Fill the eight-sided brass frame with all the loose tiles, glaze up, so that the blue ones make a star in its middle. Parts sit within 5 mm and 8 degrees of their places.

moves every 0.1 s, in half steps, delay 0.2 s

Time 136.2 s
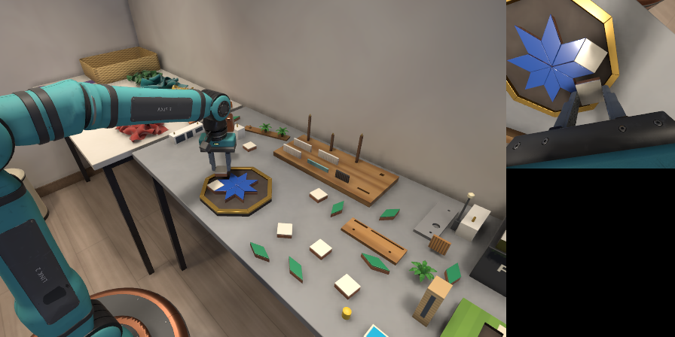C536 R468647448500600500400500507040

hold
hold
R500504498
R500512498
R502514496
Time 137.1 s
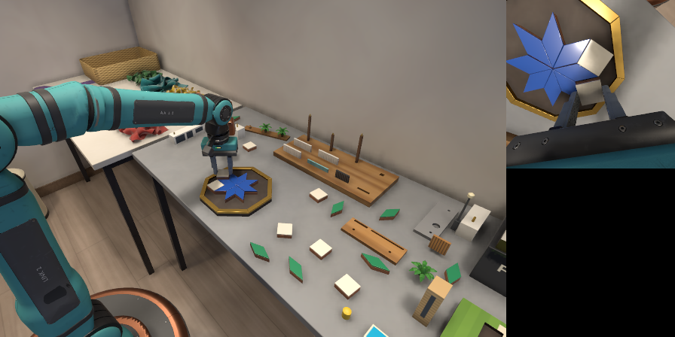C536 R469650448500600500400500506040

hold
hold
hold
R498496498500502500510
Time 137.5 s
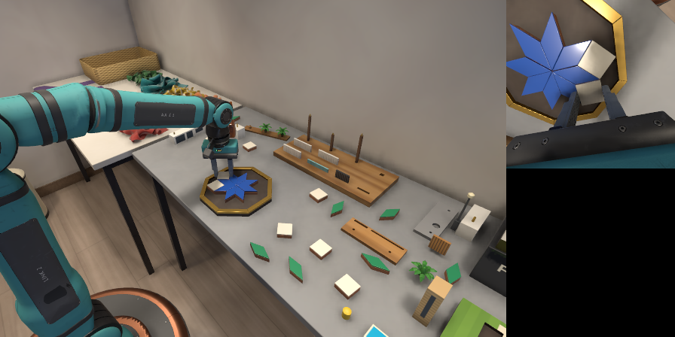C536 R469652447500600500400500506040

R498496498500502500508
hold
hold
R498496500500500500503
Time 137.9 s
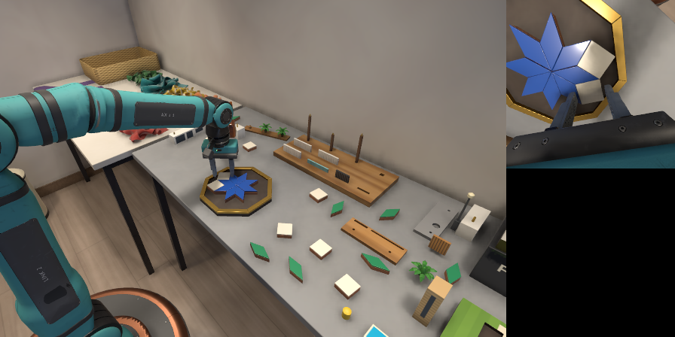C536 R469652447500600500400500507048

R495486512500502500500
R490478533500504500500
R481476568500510500500
R472484601500514500500
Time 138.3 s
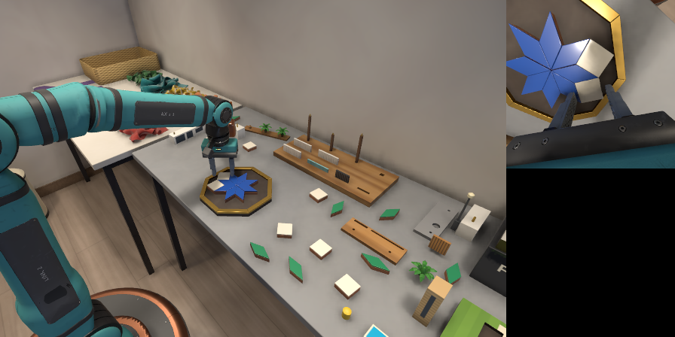C536 R468651449500600500400500507051

R465494622502516500500
R463498629502516500500
R464500630502516500500
R463502630500516500500
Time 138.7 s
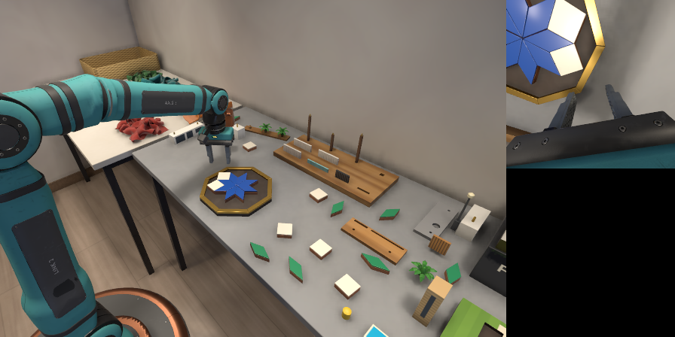C536 R464649466500600500401500515051

R464504629500516500500
R463502629502516500500
R463502628502516500500
R464502628502516501500
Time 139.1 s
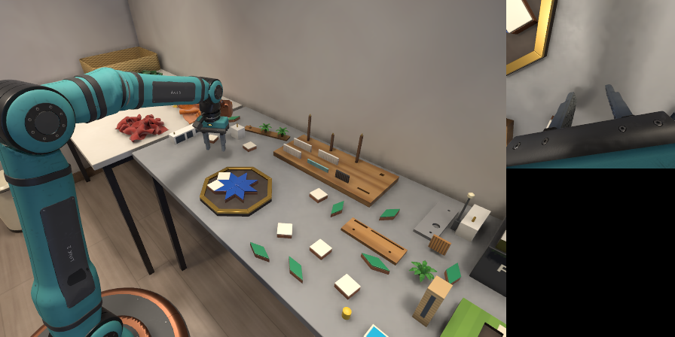C536 R458650488500600499403500524051

R467504620502518501500
R470508608503516501500
R477514578500514500500
R484518549500510500500
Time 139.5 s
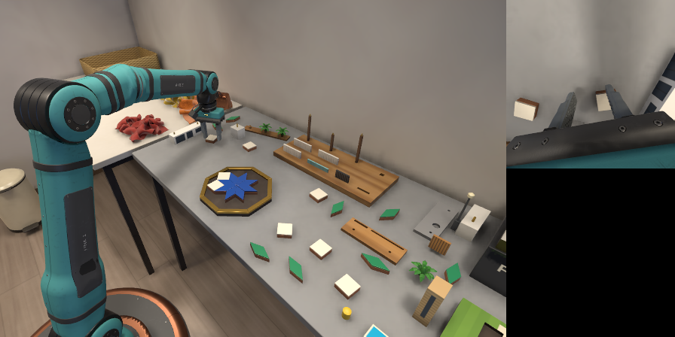C536 R452651510500600500406500534051

R492514523
hold
hold
hold
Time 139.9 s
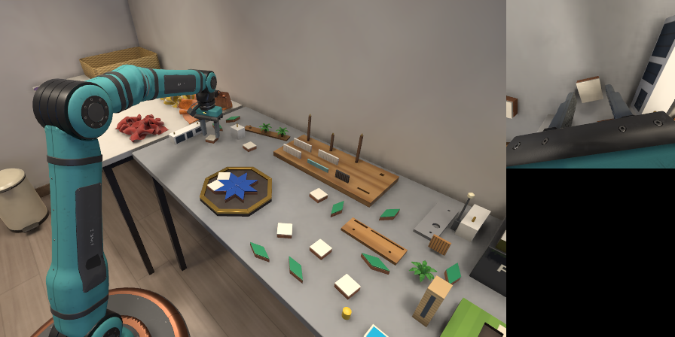C536 R449654519500600499408500540051

R501504497
R501510497
R501512497
hold
R498502496
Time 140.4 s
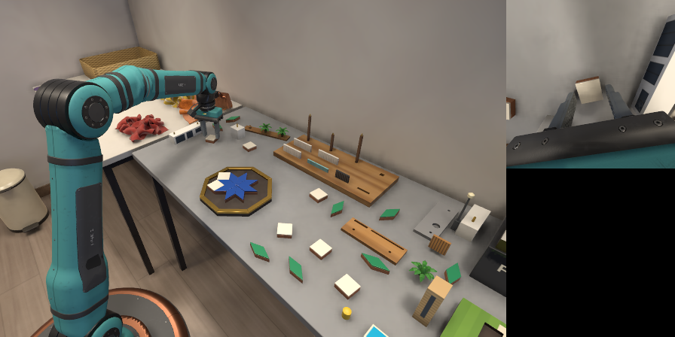C536 R449655519500600500408500540051

hold
R498498496500500500486
R499496498
hold
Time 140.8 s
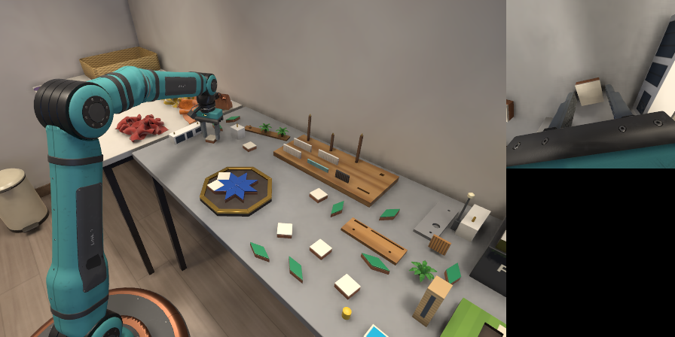C536 R449656519500600500408500540051

hold
R501486493502502499500
R504470485502506499496
R517454460500510500500
R533446428500516500500
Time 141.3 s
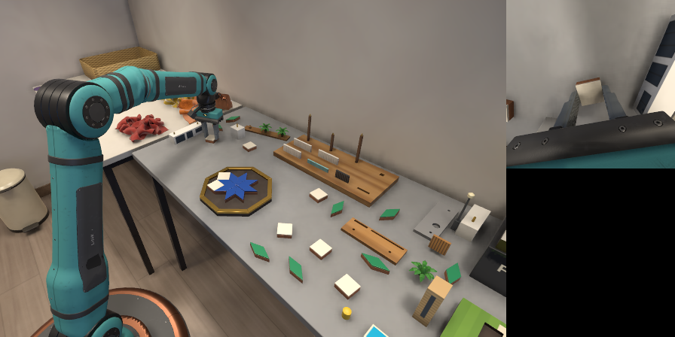C536 R450656519500600500408500540041

R547450398500518500500
R557462380500520500500
R557476374500520500500
R559486374499520498500
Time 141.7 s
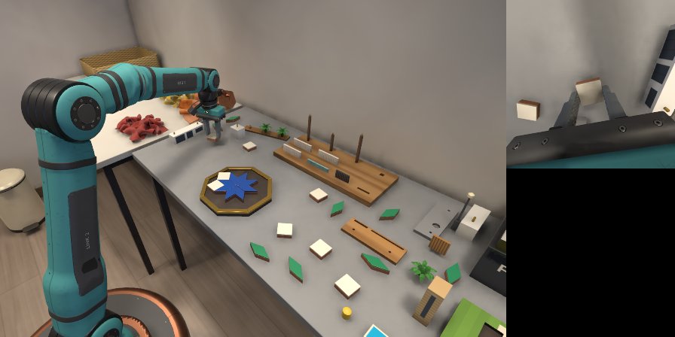C536 R454648509500600500412500547040

R560492372499520498500
R559494372499520498500
R561496371499522498500
R560496373499522498500
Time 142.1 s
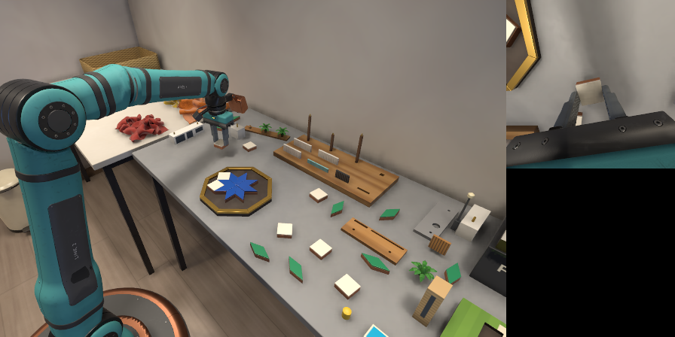C536 R465646488500600501418499557040

R557498377499520498500
R554500385500520500500
R544504406500518500500
R532512433499516499500
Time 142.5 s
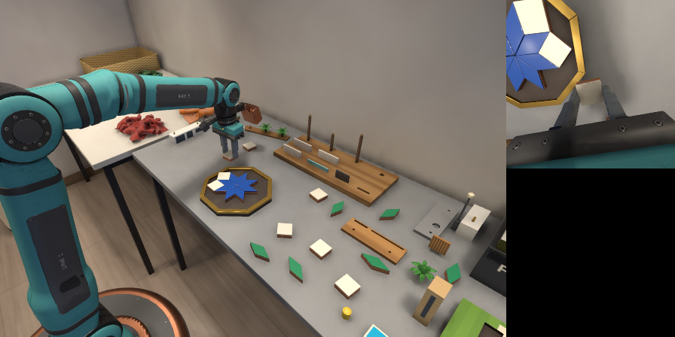C536 R475646466500600500426500567040

R518512461499510499500
R506510481
R501502493
hold
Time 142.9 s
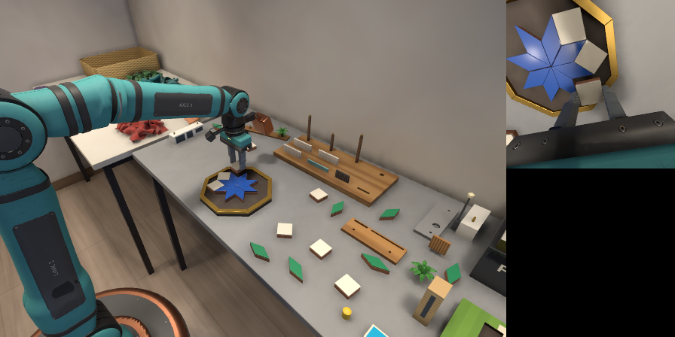C536 R481647453500600500433500574040

hold
R500504497
R500512494
R499514492
R498512490
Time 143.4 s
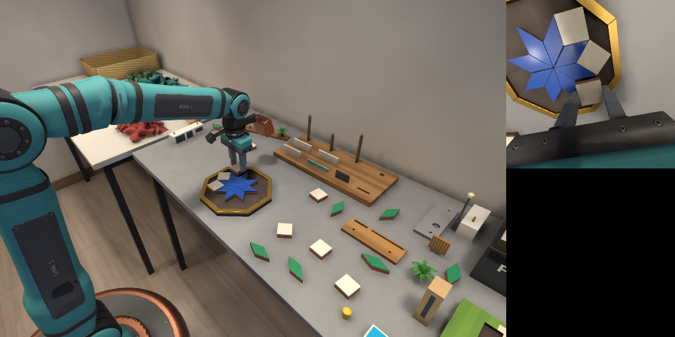C536 R482648453500600500433500575040

R499510492
R498510496
R500506497
R499502499
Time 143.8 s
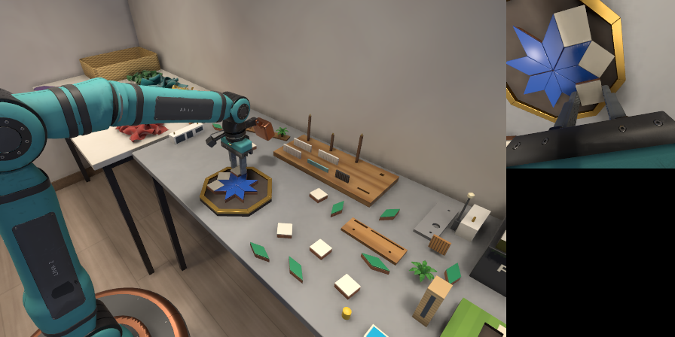C536 R482651452500600500433500575040

hold
hold
R500498497500500500510
R500498497500500500508
hold
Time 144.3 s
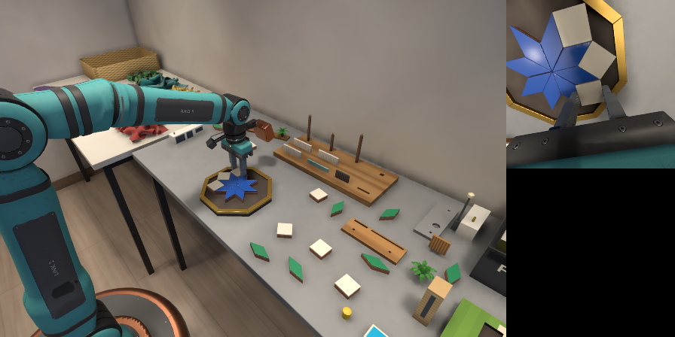C536 R482652452500600500433500575040

R499496499
R500490506500500500503
R503480521500502500500
R507476549500504500500
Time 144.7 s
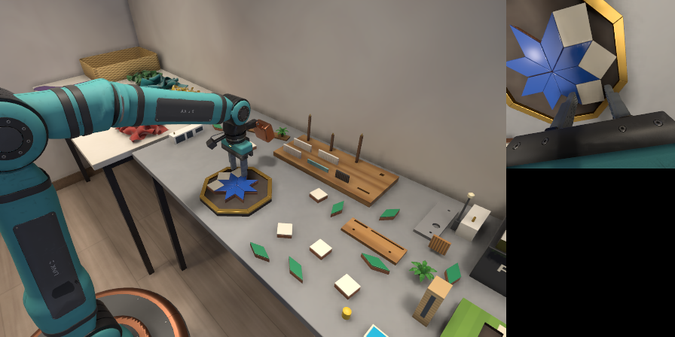C536 R482652451500600500433500575048

R514480584500506500500
R518490614500506500500
R522500629500506500500
R522504630500506500500
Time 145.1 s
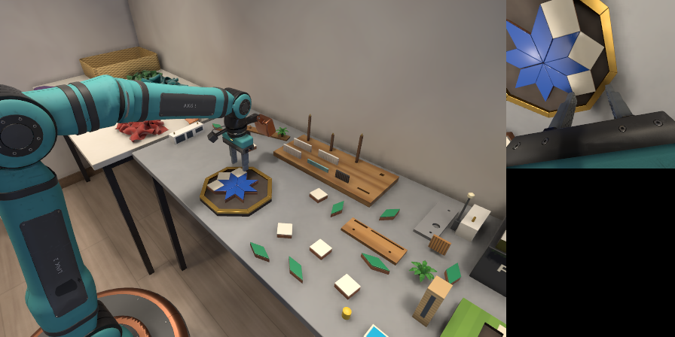C536 R483649459500600500435500576051

R521504629502508501500
R521506624503508500500
R518508616503508500500
R514512594501506498500
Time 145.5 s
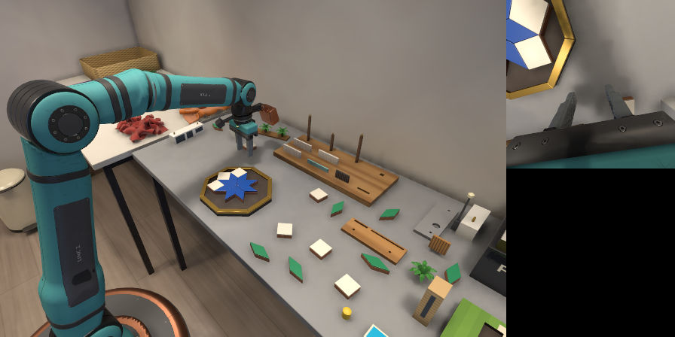C536 R487650481500600499438501578051

R509518564
R507516535500504500500
R502510514
hold
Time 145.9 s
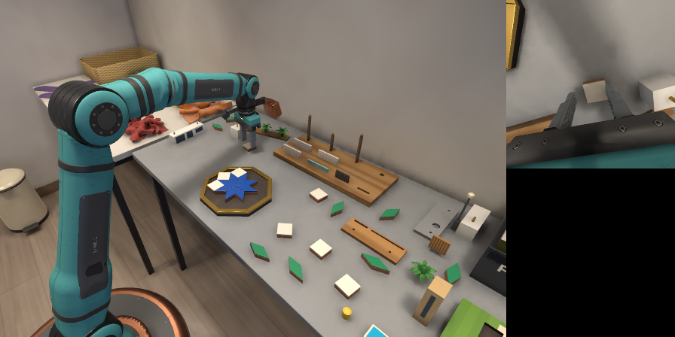C536 R490652499500600499441501581051

R498498499
hold
hold
R500504497
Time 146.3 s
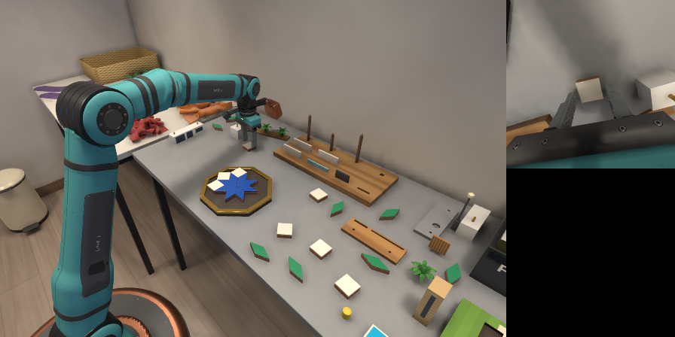C536 R490654501500600500442500582051

R498510496
R498512496
hold
R500500497
hold
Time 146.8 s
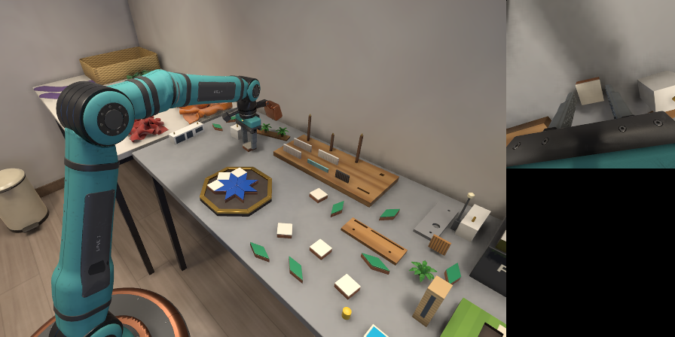C536 R490656501500600500442500582051

R500498497500500500486
hold
hold
hold
R499488494502502501500
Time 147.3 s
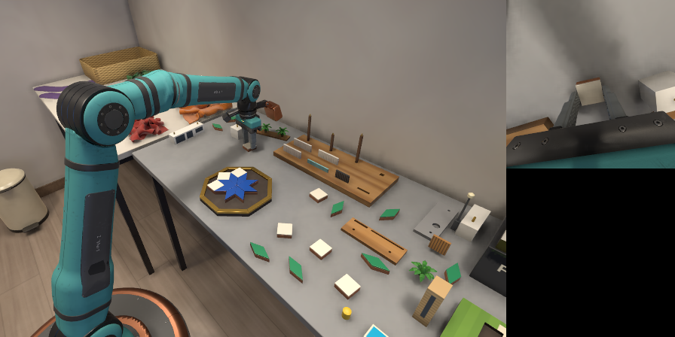C536 R490656501500600500442500582041

R501470488500508500496
R503452465500518500500
R505444433501528498500
R506450402501534498500
R508462382500536500500
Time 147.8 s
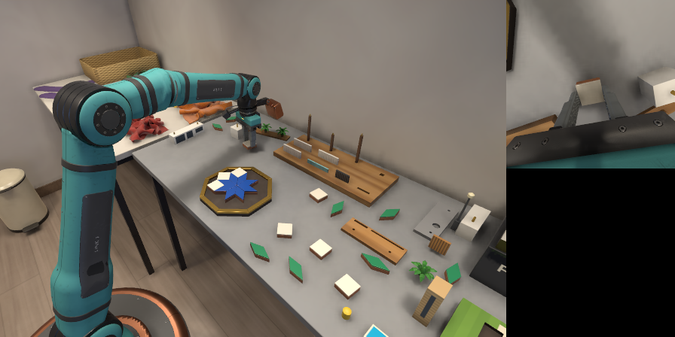C536 R490651498500600500447500585040

R507476376500536500500
R509488375500538500500
R509492375498538499500
R509494373498538499500
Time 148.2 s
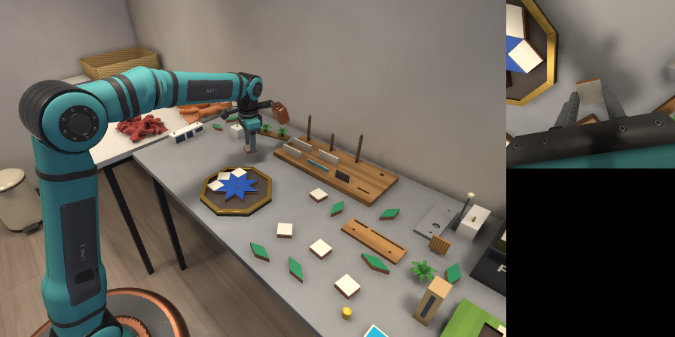C536 R492646478500600501467499594040

R508498376498536500500
R508500385500536500500
R506506406500534500500
R505510434498528500500
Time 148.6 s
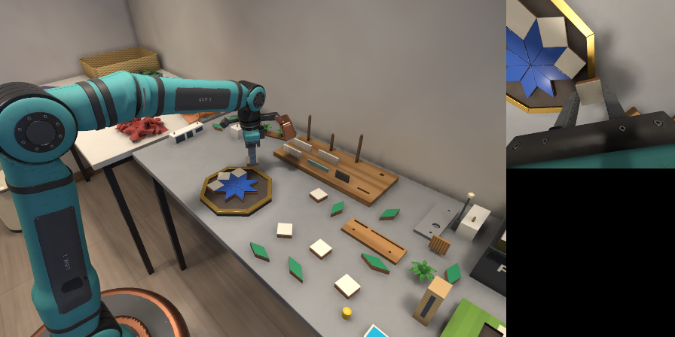C536 R494646457500600500489500599040

R503512460498518500500
R500508482
R500502494500504500500
hold
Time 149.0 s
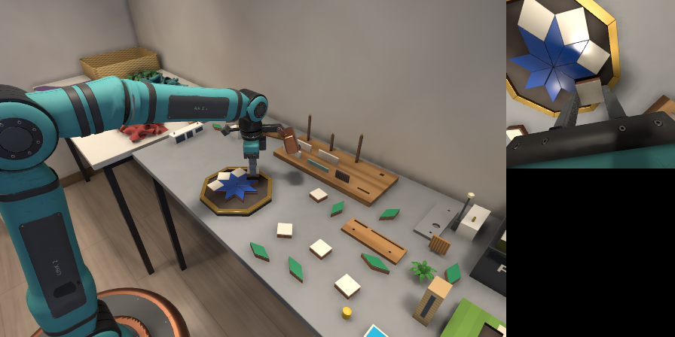C536 R495648446500600500505500600040

hold
hold
R498504498
R496512496
R494514494500502500500
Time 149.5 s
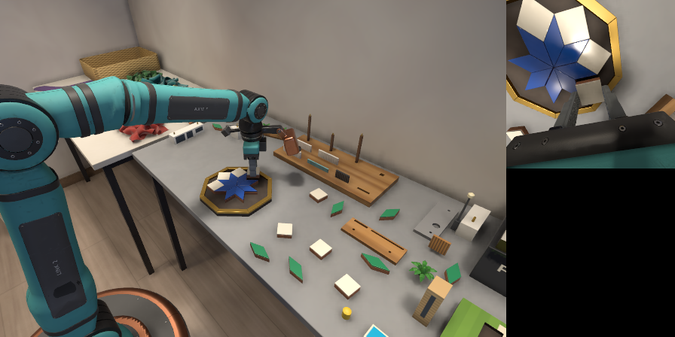C536 R495648446500600500506500600040

R494512494
R496510496
R498510498
R498506498
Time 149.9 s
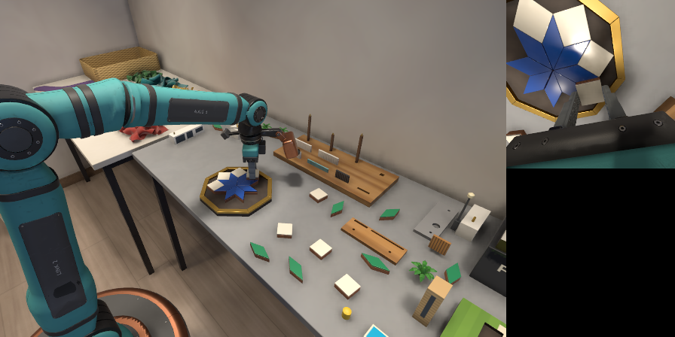C536 R494651446500600500507500600040

hold
hold
hold
R500498498
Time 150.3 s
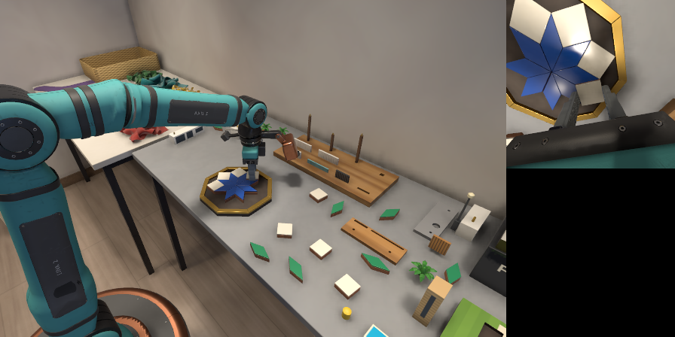C536 R494652446500600500507500600040

R500498498500500500510
R500498498500500500508
hold
hold
R500496498500498500503
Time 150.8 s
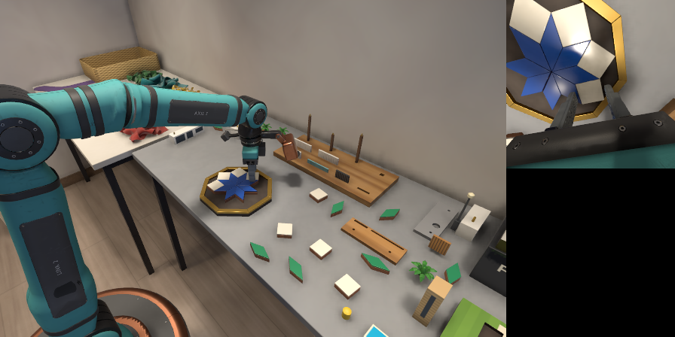C536 R494652446500600500507500600048

R512486493500494500500
R527476486500488500500
R560476472502478500500
R588484460502470500500
R608494451500466500500
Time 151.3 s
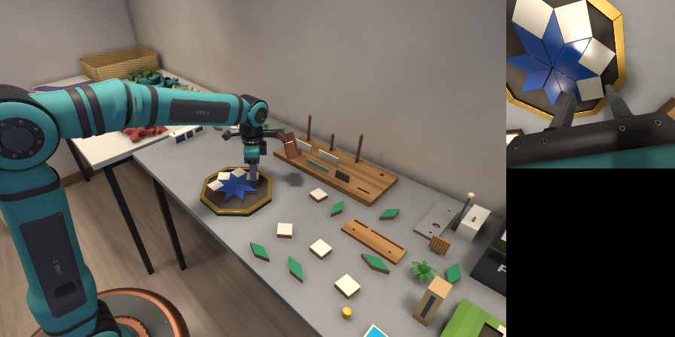C536 R496651445500600500504500600051

R612500449500464500500
R613502449500464498500
R613502448500464498500
R615504448500466498500
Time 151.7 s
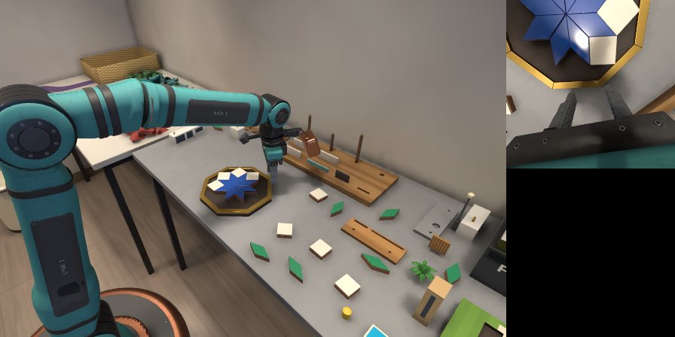C536 R512649438499600500485500599051

R612504451501466498500
R605508454501464498500
R593510458498466499500
R569516467498470499500
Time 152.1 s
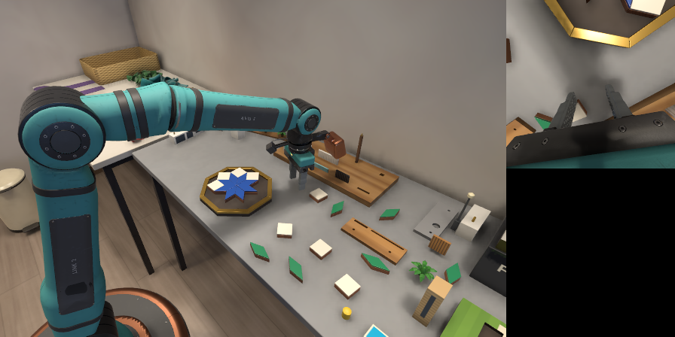C536 R532650430499600500464499593051

R544518480498478499500
R519514490501486498500
hold
hold
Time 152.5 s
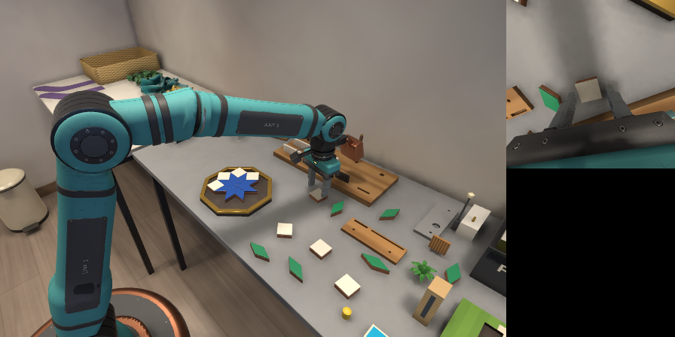C536 R546653424499600500447500585051

hold
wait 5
R497504501
R494510501
R494512501
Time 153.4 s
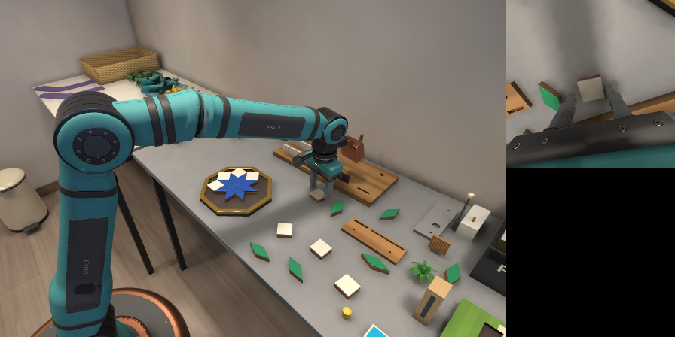C536 R547654423500600500445500584051

hold
hold
hold
R498498499500500500486
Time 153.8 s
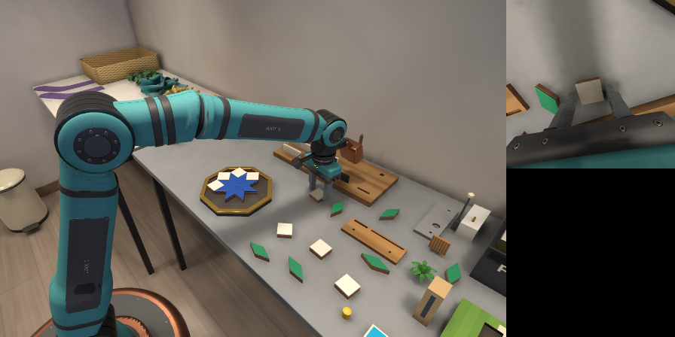C536 R546656424500600500445500584051

hold
hold
hold
R496488499
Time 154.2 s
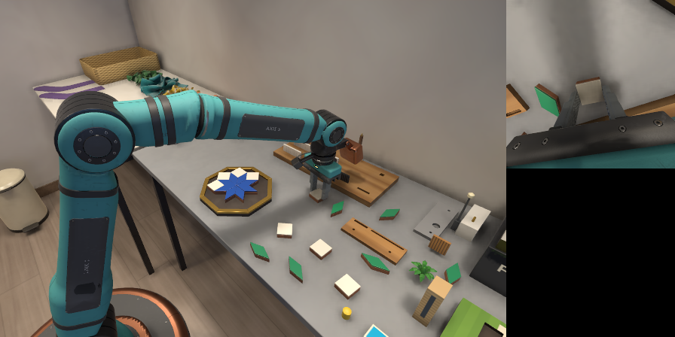C536 R546656424500600500445500584040

R488470500500498500496
R465452506500496500500
R429442513500492500500
R396448520500490500500
R373462523500490500500
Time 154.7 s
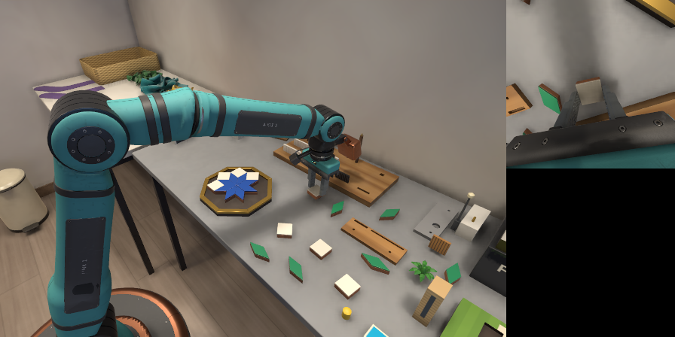C536 R543651424500600500444500583040

R368478524500490500500
R366490524502490501500
R370496523502490501500
R379500522502490501500
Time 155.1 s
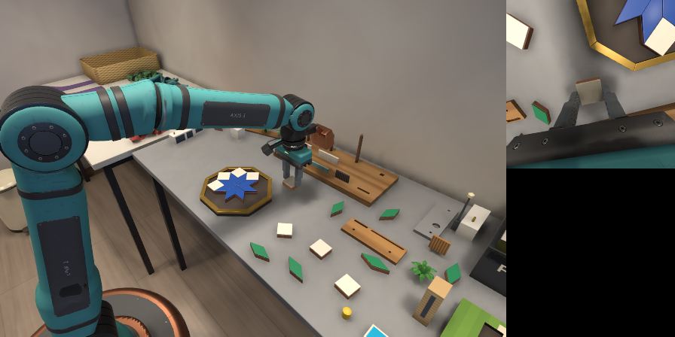C536 R522645428501600500439501579040

R401506518500492500500
R430512512499494502500
R458512506500496503500
hold
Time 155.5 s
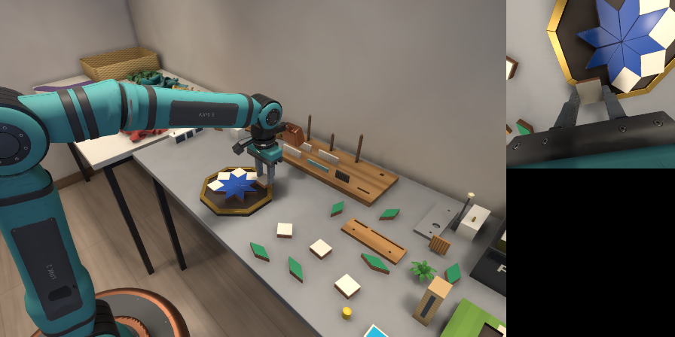C536 R502646432501600500435501576040

R493502499
R498498499
hold
hold
R498506499
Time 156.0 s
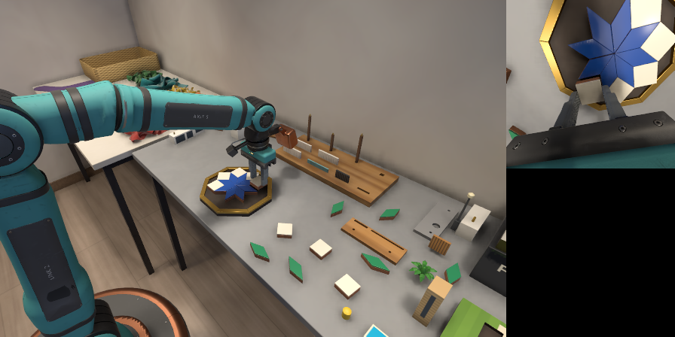C536 R499648433499600500434499575040

R497514500
R494516500
R493512502
R494510500501498498500
R497510497
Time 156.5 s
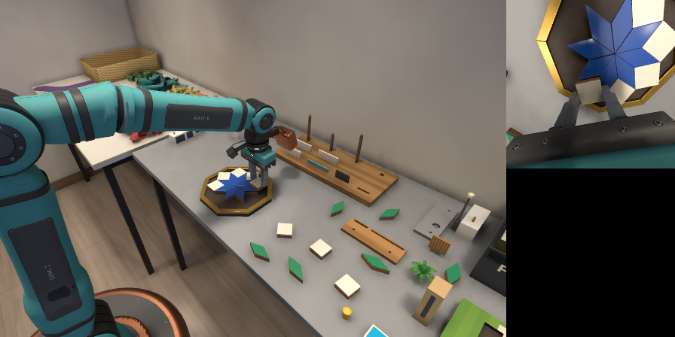C536 R499650433499600500434500575040

R499508499
R499504499500500500500
hold
hold
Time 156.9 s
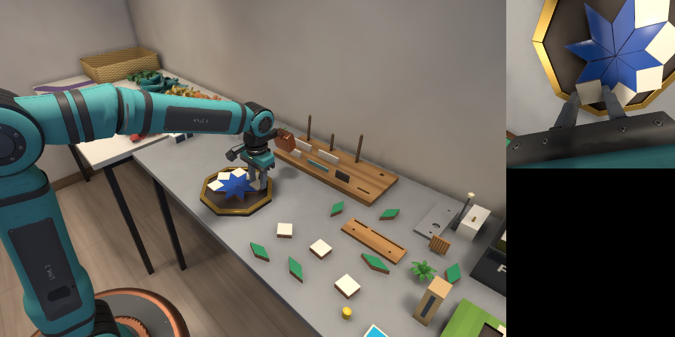C536 R498652433500600500433500574040

hold
R499496499500500500510
R499496499500500500508
hold
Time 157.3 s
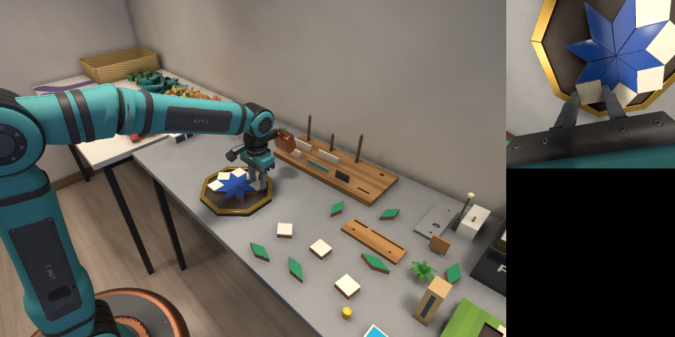C536 R498652433500600500433500574042

R500498497
R501496496500500500503
R508486485
R517476469500502500500
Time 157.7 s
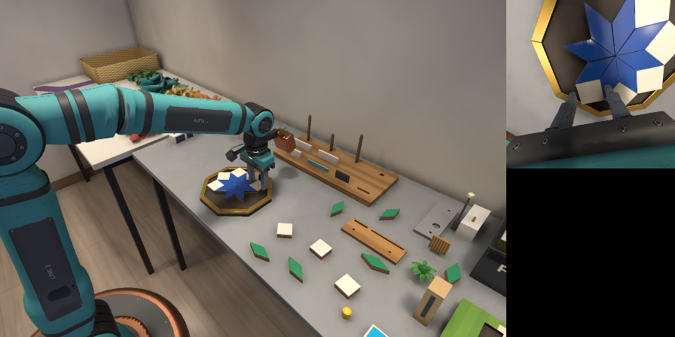C536 R498652433500600500433500574048

R538476437
R556482410500504500500
R570492391
R573498386500504500500
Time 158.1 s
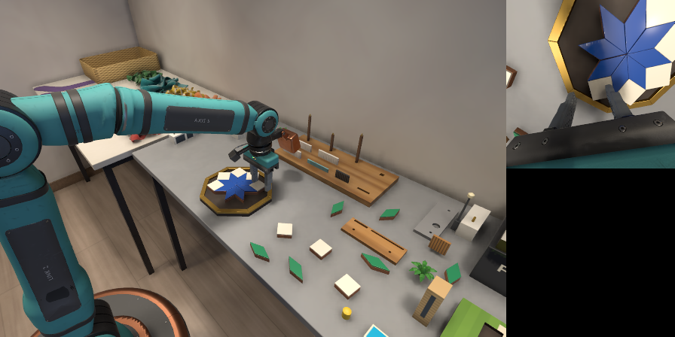C536 R502649427500600500434500575051

R574502384
R573504384498504499500
R572504383
R572504383498504499500
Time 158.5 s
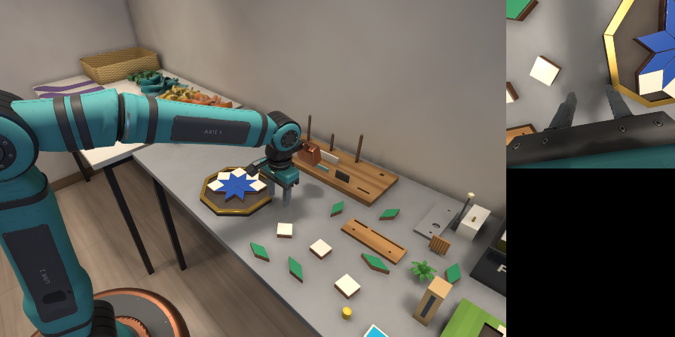C536 R515649408499600501435499576051

R573502384
R574502385
R570504392498502499500
R561510402498504499500
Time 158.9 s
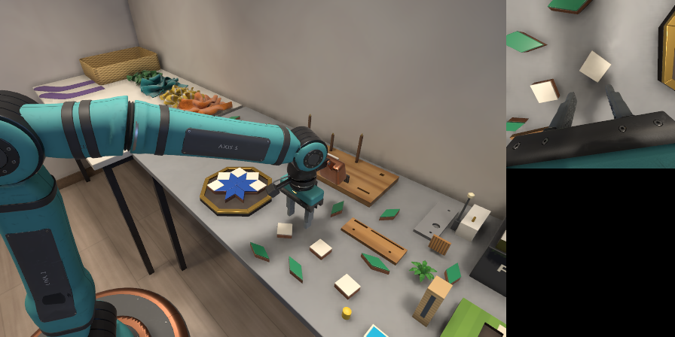C536 R527650388499600500437499578051

R545516428
R529518454
R513514477
hold
